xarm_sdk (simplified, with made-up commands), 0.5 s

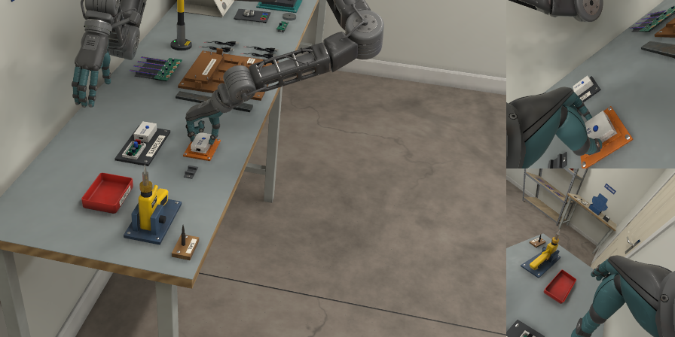R 609 -184 1038, 0 0 -100, 100 0 0, 96, tips 15 -12 123, 21 106 124, 4 106 125, -13 107 122. L 441 30 834, 1 -1 -100, 2 100 -1, 24, tips 15 -19 124, 15 -71 125, 6 -45 63, -10 -42 56. Base. Camera 1992 475 1869, -80 -15 -57, -22 98 4
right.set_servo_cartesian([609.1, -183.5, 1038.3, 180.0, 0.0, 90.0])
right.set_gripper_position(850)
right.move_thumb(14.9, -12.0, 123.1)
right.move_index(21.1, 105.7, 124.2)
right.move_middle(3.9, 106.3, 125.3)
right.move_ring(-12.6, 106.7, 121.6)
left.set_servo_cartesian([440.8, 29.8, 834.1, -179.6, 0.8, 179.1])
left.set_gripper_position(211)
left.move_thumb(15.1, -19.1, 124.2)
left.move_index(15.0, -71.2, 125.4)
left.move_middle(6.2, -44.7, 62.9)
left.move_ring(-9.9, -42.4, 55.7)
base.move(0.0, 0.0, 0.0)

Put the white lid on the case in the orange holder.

right.set_servo_cartesian([609.1, -183.6, 1038.3, 180.0, 0.0, 90.0])
left.set_servo_cartesian([440.9, 29.3, 831.4, -179.7, 0.8, 179.1])
left.set_gripper_position(294)
left.move_thumb(15.1, -11.9, 124.3)
left.move_index(14.9, -80.2, 125.7)
left.move_middle(6.2, -44.7, 63.9)
left.move_ring(-9.9, -42.4, 56.7)
base.move(-0.1, 0.0, 0.0)
